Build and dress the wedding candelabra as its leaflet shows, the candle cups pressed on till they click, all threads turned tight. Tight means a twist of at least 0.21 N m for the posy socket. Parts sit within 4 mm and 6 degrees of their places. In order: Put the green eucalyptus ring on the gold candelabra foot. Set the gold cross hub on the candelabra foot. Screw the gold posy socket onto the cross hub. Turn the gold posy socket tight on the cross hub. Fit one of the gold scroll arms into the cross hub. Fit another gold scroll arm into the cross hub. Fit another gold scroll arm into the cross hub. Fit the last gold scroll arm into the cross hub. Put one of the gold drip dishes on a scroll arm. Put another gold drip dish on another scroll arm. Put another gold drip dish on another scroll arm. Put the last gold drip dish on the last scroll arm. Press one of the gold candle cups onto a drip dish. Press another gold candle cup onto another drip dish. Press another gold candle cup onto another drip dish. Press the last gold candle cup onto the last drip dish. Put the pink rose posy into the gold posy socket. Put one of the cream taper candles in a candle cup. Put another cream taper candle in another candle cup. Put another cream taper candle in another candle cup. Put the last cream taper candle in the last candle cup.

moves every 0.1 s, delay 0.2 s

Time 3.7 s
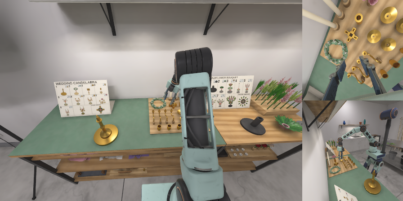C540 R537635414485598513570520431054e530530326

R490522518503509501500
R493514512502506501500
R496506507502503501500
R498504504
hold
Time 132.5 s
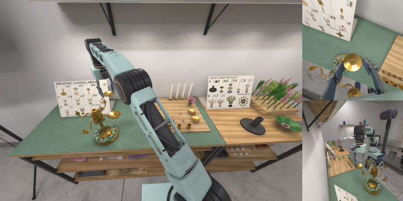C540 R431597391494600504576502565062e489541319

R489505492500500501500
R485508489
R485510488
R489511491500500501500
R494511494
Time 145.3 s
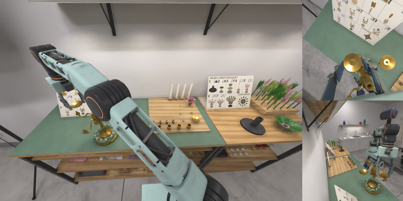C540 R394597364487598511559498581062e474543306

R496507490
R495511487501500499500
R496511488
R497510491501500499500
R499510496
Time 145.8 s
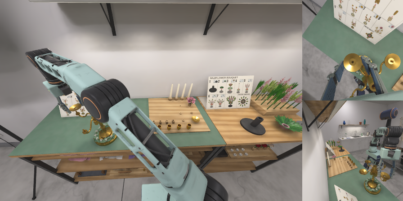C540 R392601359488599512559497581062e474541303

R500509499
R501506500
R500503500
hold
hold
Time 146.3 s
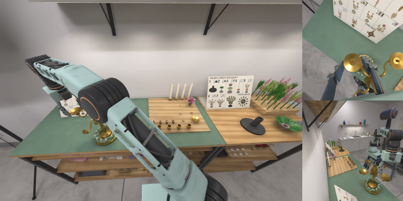C540 R392605358489599513558496581062e474540302

hold
R500503500
R500507500
R501508500
R501506500
hold
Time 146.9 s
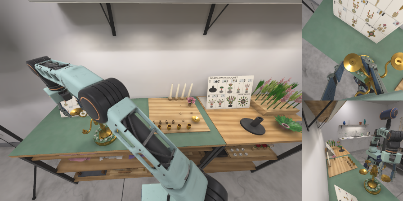C540 R392607358489599513558496581062e474540302

hold
hold
R500501500500500500518
hold
hold
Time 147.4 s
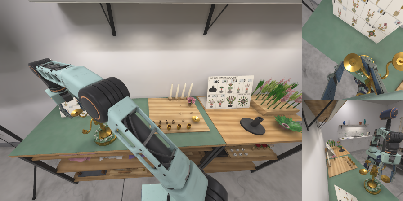C540 R392608358489599513558496581065e475539302

hold
R500495500
R500487500
R504476503500501500500
R513466508499502500500
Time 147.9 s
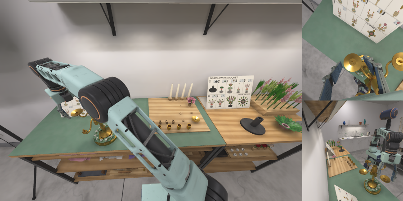C540 R392604358489599513559496581081e475539302

R525469515499503499500
R538481522499505499500
R546495526499506499500
R548502525499506499500
R548507523499507499500
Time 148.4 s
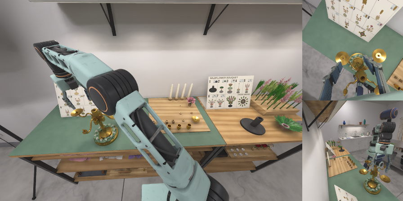C540 R411594368491599512565497576081e484532304

R547511523499507499500
R549512522499507499500
R549513521499506499500
R549513519499506499500
R550513519499507499500
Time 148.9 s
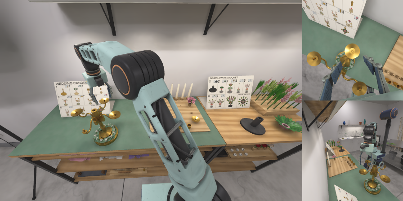C540 R437600380493599511574497567081e498523306

R550513518499507499500
R550514516499507499500
R550513514499506499500
R551513514499506499500
R552513513499507499500
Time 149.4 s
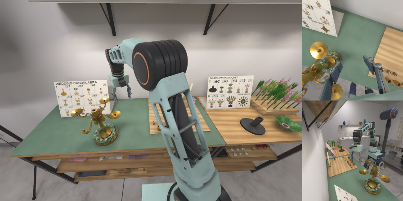C540 R462607388495599510581498558081e509519307

R552514511498507499500
R551514510498507499500
R552513509499507499500
R552513507499506499500
R552513506499506499500
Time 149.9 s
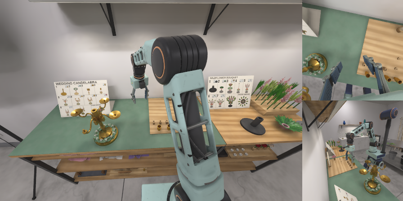C540 R490615394497600508588499547081e518517309

R553514505499507499500
R553514504499507499500e512501504
R553513502499507500500e512502504
R552513501499507500500
R553513500499507499500
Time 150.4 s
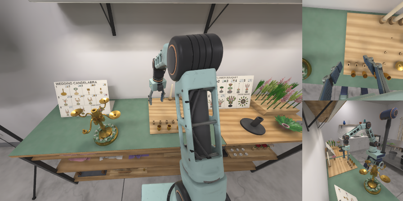C540 R522622396499600506594499535081e526517311

R553514498499507499500
R553514497499506499500
R554513496499506500500
R553513495499507500500
R553514494499507499500
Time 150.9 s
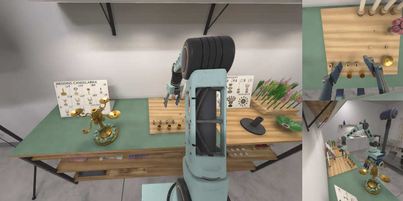C540 R551630395499600504597500523081e536519315

R553514493498507499500
R552514492499506500500
R551517490499506500500
R549520489499506499500
R545523490499506499500
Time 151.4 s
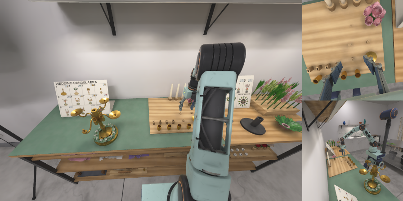C540 R576637391500600501599500512081e547524319

R538525491500505500500
R528524493500503500500
R515520496
R506514499500501499500
R502507500
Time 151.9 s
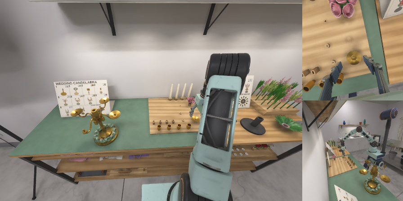C540 R594650386499600500600501505081e556531324

R500504499
hold
hold
hold
R500507501
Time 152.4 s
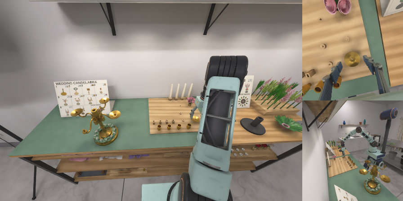C540 R595652386500600500600500504081e557532325

R499515502
R499518501
R499515500
R500508500
R500502500
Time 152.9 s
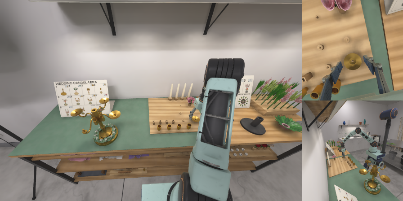C540 R594659387500600500600500504081e558535327

hold
hold
R500500500500500500474
hold
hold
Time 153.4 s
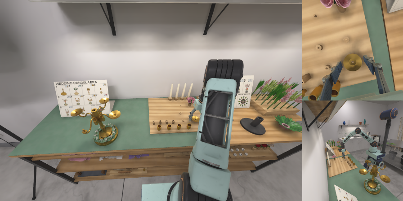C540 R594659387500600500600500504077e558535328

hold
hold
hold
R500499500
R499491500500500500490
R495482501500499500500
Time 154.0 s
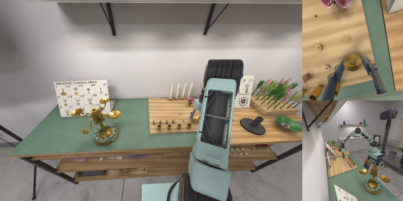C540 R594659387500600500600500504062e558535327

R479475502500496500500
R464474503500494500500
R454474502500492500500
R451476501499491500500
R449476501499491500500
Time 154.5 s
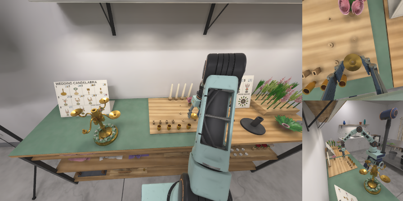C540 R581647388501600501599499513062e550526322

R449477500500491500500
R449477498500491500500
R449478497500490500500
R449478496500490500500
R449478494499491500500
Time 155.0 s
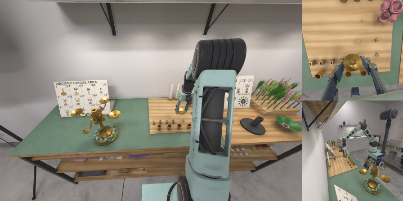C540 R556635387501600501596498528062e538518313

R449477493500491500500
R449477492500490500500
R451478490500490501500
R451478489500491501500
R451477488500491500500
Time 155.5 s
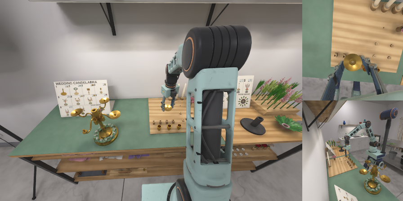C540 R528623384502600502589498545062e530512303

R450477486500490500500
R451477485500490500500
R453477484500491500500
R452477482500491500500
R452478481500490501500
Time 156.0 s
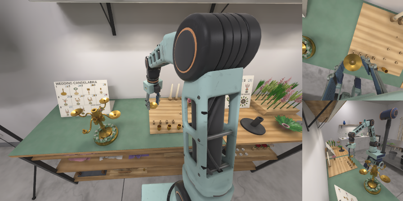C540 R501610376502600503580497560062e524509295

R453478480500490501500
R455478479500491500500
R453479477500491500500
R452482475499491500500
R452486475499492500500
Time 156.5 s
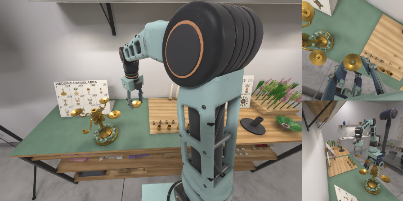C540 R473597364501600504566496575062e520508290

R452489474500493501500
R452493473500494501500
R452497472500495500500e480504498
R452501472500496500500
R453504471500496501500
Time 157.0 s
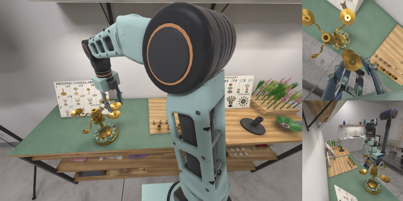C540 R447592350501600504556496582062e511510289

R456507473
R462509476500499501500
R472509481
R482506488
R490503494
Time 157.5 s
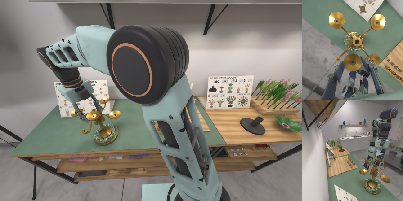C540 R426595337501600504553496585062e500514290

R495502497
hold
hold
R500500500
hold
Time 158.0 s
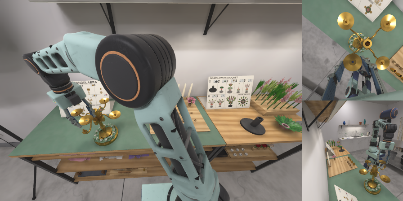C540 R422597334500600504553496585062e498515290

R500500499
R498503494
R495506488
R493509483501499499500
R493511483
R495512487
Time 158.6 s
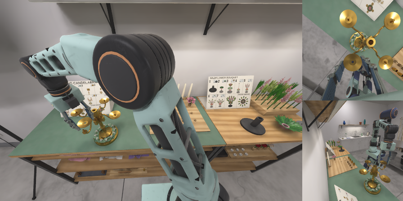C540 R420599330501600505553496585062e498515289

R497511493
R499509497
R500507499
R500504500
hold
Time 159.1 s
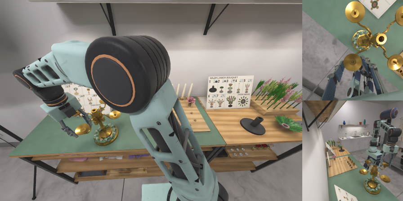C540 R419605326501600505552495585062e496515288

hold
hold
R500503500
R500507500
R500508500
R500506500
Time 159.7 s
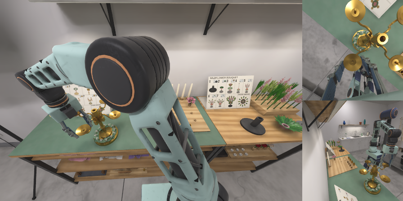C540 R419607326501600505552495585062e496515288

R500503500
hold
hold
R500501500500501500516
hold
R500501500500500500500
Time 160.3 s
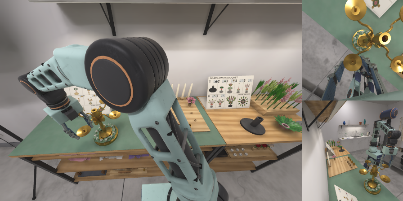C540 R419608326501600505553495585062e496516288

R500500500
R500495500
R500485500
R505477507
R515472518500499500500
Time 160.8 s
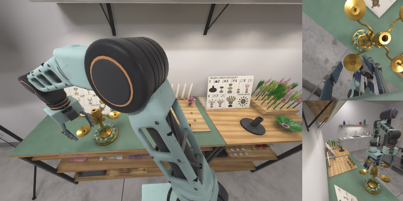C540 R419607326501600505553495585078e496515288

R525477528499499500500
R533484536499499500500
R539492538499499500500
R541497537499498500500
R543499536
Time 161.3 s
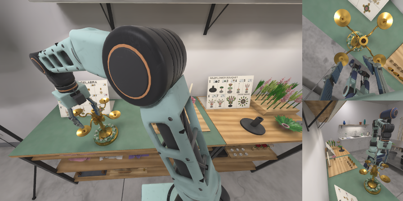C540 R433595341500600504551497586078e505512290

R543500534499499499500
R545502531499498499500
R548507529
R548512524499499500500
R549517520
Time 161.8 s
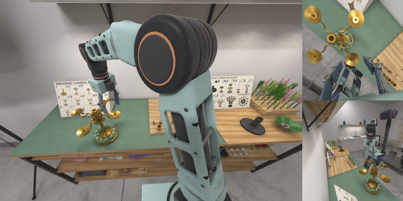C540 R457597359500600502548498587078e514510293

R548522516500499500500
R547526511
R545530507500499499500
R544534505
R542536503
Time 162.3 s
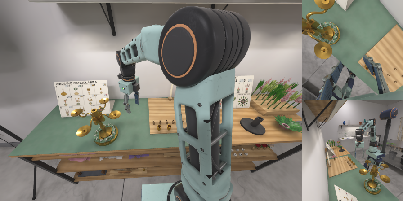C540 R484609367500600501547500588078e522509293

R540538500500500500500
R539539498
R538540497
R536540496
R531537495
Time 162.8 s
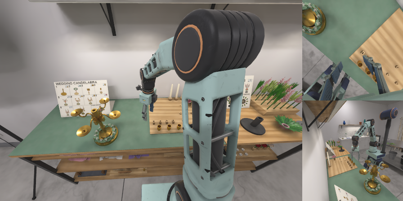C540 R503628367500600500547500589078e527510298

R525531495
R518522496
R511513498
R506507499
R503503500
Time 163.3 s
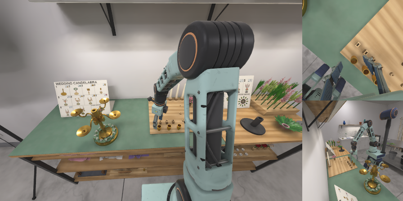C540 R517645364500600500547500589078e529513304

hold
hold
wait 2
R499500500500500500470
hold
R500500500
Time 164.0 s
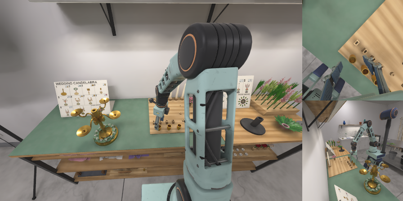C540 R518646364500600500547500588077e529513304

hold
hold
hold
R500501500
R501507499500499500500
R501514499
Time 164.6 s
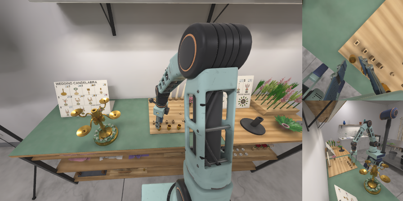C540 R518646364500600500547500589048e530513304

R501518499
R501519500
R501517500
R500514499
R500507500
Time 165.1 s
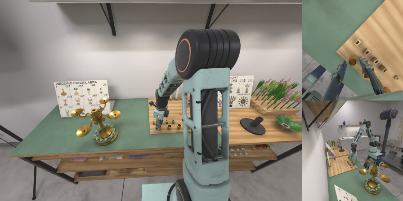C540 R519654364500600500546500589048e529516310

R500502500
R500500500
hold
R500500500500500500470
hold
hold
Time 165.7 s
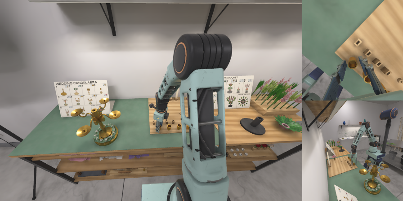C540 R519657364500600500546500589048e529517311

hold
hold
hold
R500498500
R499491500
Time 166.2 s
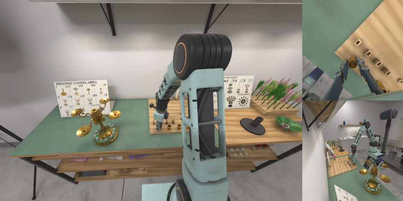C540 R519657364500600500546500589030e529517311

R497482500
R489473501500502500500
R479466503500505500500
R470462503499507501500
R466461503499507501500
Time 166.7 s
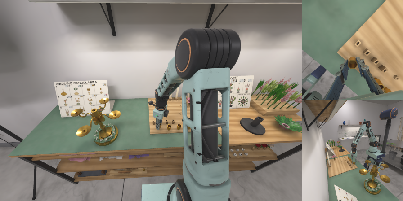C540 R514646365500600501549499587030e528513304

R466463502500507501500
R465462502500507501500
R466463500500507501500
R465464499500508501500
R463463497500508502500
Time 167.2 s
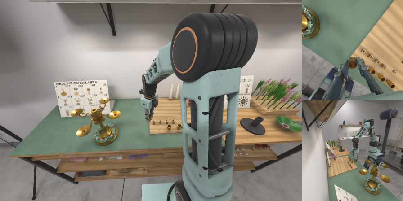C540 R497627366499600501559500581030e524509295

R463464496500507502500
R462465494500507501500
R461468493500507501500
R460470491500506501500
R459473489500505501500
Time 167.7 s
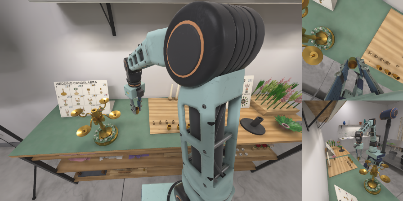C540 R477607363497600501570501571030e520508291

R462480488500504501500
R466486488500503501500
R475492490
R483497493
R490499496
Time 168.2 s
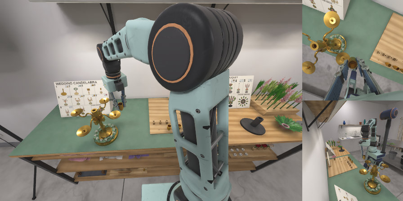C540 R457595357496600502576501565030e515509290

R495500498
hold
hold
hold
R497503495499501500500
